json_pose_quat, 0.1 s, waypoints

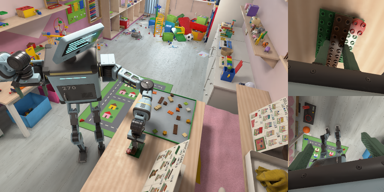R 397 -165 425, 0 0 -100, 0 -100 0, 110. L 545 382 39, 0 1 -100, -53 -85 -1, 31. Base. Camera 1216 212 1081, -73 21 -65, 21 97 8
{"right": {"position": [0.397, -0.165, 0.425], "rotation": [0.001, -1.000, 0.000, -0.002], "gripper": 0.110}, "left": {"position": [0.545, 0.382, 0.039], "rotation": [0.003, -0.962, 0.274, 0.000], "gripper": 0.031}, "base": [0.000, 0.000, 0.000]}

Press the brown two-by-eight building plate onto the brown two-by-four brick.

{"right": {"position": [0.400, -0.164, 0.425], "rotation": [0.000, -1.000, 0.000, 0.000]}, "left": {"position": [0.543, 0.382, 0.034], "rotation": [0.001, -0.962, 0.274, 0.005], "gripper": 0.001}, "base": [0.000, 0.000, -0.001]}
